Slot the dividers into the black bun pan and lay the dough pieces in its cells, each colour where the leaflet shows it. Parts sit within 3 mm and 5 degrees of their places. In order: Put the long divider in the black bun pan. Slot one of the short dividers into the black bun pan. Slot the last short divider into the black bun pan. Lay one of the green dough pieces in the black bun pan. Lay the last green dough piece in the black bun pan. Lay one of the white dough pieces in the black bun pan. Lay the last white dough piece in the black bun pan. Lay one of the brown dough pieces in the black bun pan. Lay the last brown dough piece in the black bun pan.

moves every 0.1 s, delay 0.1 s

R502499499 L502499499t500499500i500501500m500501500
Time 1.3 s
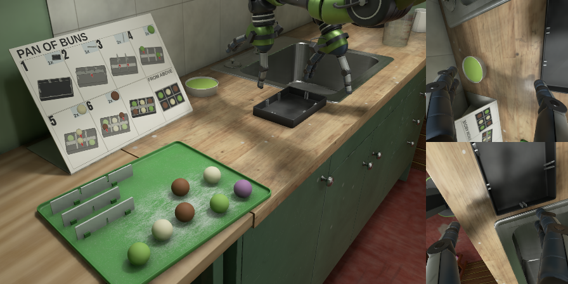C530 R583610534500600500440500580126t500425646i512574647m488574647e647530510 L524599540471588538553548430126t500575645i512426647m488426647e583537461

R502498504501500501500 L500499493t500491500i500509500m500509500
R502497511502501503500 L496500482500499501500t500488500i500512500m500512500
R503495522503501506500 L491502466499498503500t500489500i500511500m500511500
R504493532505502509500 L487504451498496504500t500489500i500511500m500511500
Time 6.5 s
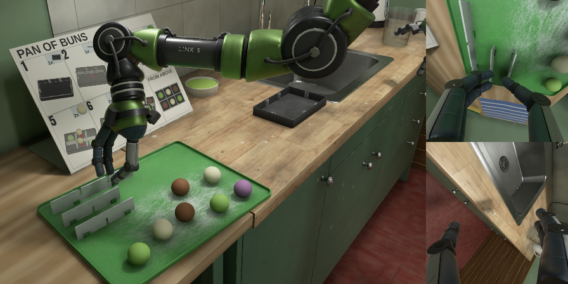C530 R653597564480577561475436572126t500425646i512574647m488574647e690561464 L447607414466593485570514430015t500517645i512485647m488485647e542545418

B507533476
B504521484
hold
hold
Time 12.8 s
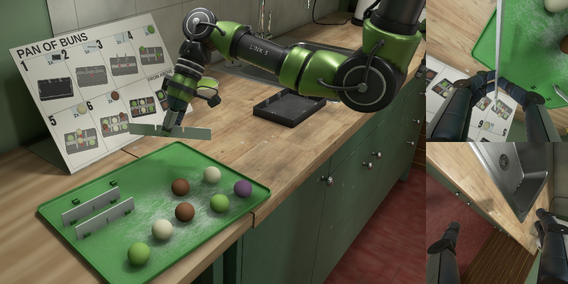C530 R651598560483577562480436574126t500425646i512574647m488574647e679561457 L477607459471593523472514405000t500508644i512494646m488494646e570561414

L533500527501525500500
L533499527501525500500
L533499527500524500500
L533499528500524500500
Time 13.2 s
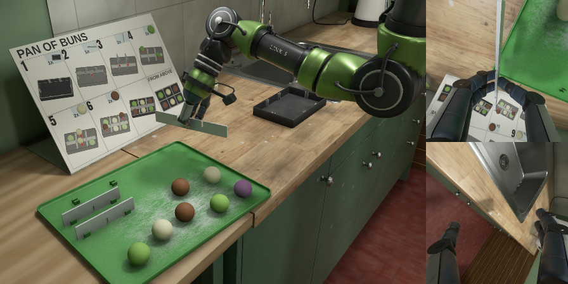C530 R651598560483577562480436574126t500425646i512574647m488574647e679561457 L487607467478593530449515415000t500508644i512494646m488494646e575561411

L533499528500525500500
L533499527501525500500
L533499527501525500500
L533500527501524500500
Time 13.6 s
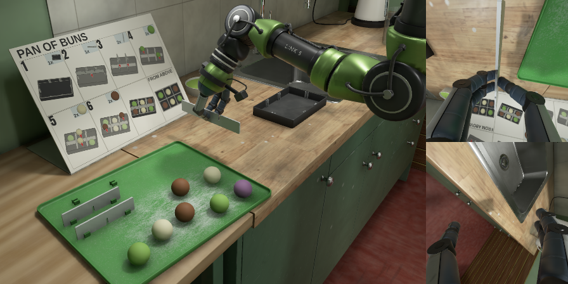C530 R651598560483577562480436574126t500425646i512574647m488574647e679561457 L498607477487593534427514433000t500508644i512494646m488494646e579561408

L533499528501524500500t500479488i500519489
L533499528500524500500
L533499527500525500500
L533499528500525499500
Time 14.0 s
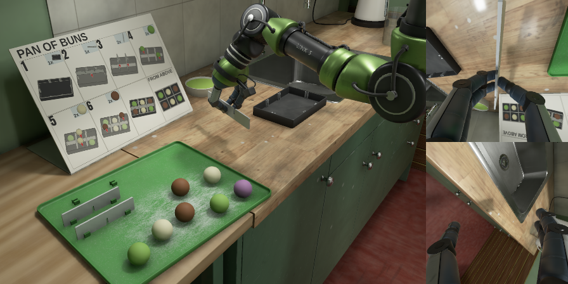C530 R651598560483577562480436574126t500425646i512574647m488574647e679561457 L510607487497593537411514457000t500508644i512494646m488494646e580561406

L533499528501525499500
L533499528501524499500
L533500528501524500500
L533499528501524500500
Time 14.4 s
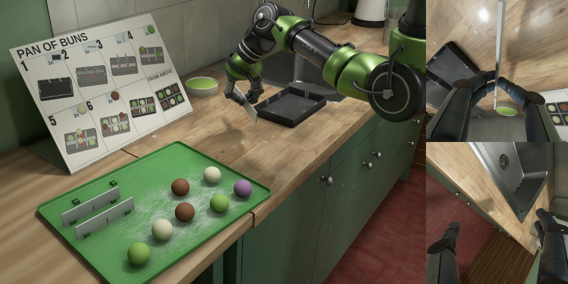C530 R651598560483577562480436574126t500425646i512574647m488574647e679561457 L521607497508593536402515484000t500508644i512494646m488494646e580561407

L532499528500525500500
L532499528500525500500
L533500528500525500500
L533500528501524499500
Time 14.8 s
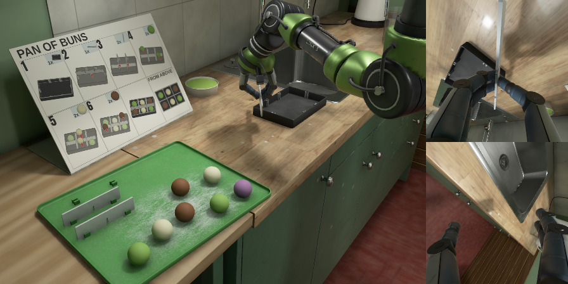C530 R651598560483577562480436574126t500425646i512574647m488574647e679561457 L532607506518593532402514513000t500508644i512494646m488494646e578561410

L533500528501524499500
L533502528501524499500
L533503528501524500500
L533507528500524500500
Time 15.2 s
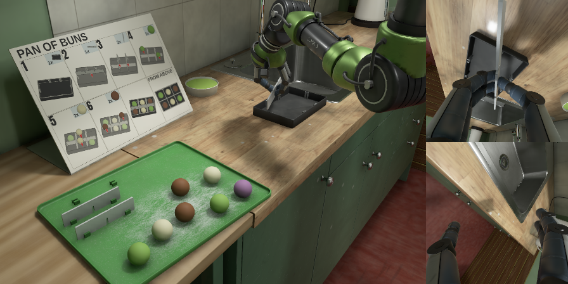C530 R651598560483577562480436574126t500425646i512574647m488574647e679561457 L544608516527593526410515540000t500508644i512494646m488494646e576561415

L531510527500523500500
L525515521500519500500
L518518515501514500500
L510514508
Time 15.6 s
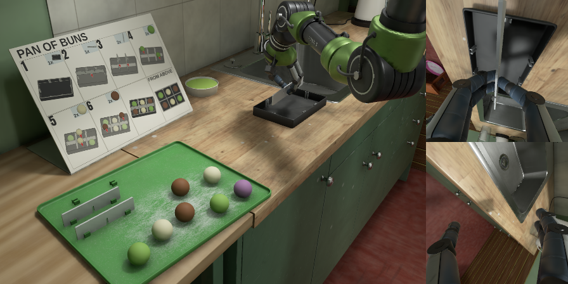C530 R651598560483577562480436574126t500425646i512574647m488574647e679561457 L555612526533593517425515564000t500508644i512494646m488494646e575560423

Lt500480489i500519490m500519490
hold
hold
hold
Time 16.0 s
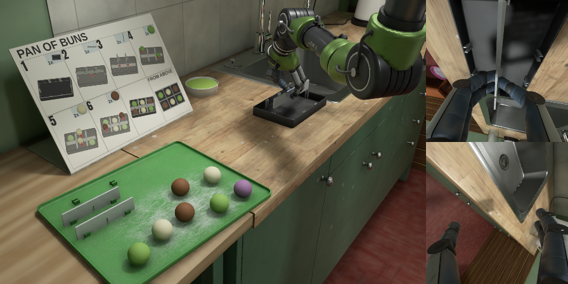C530 R651598560483577562480436574126t500425646i512574647m488574647e679561456 L557615528533593516428514568000t500508644i512494646m488494646e575560423

hold
hold
L499500499
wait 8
L501501498500500499500
L501504498
L501507498
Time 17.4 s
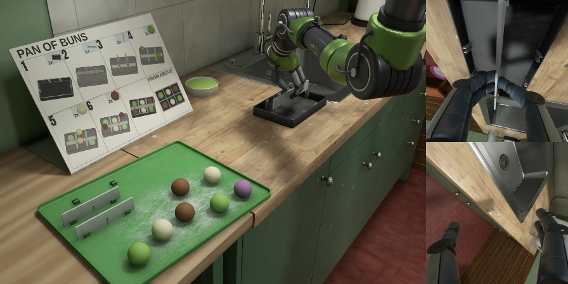C530 R651598560483577562480436574126t500425646i512574647m488574647e679561456 L557616527534593516428515568000t500508644i512494646m488494646e575560423

L501510498
L501512498
L500514499
L500514499
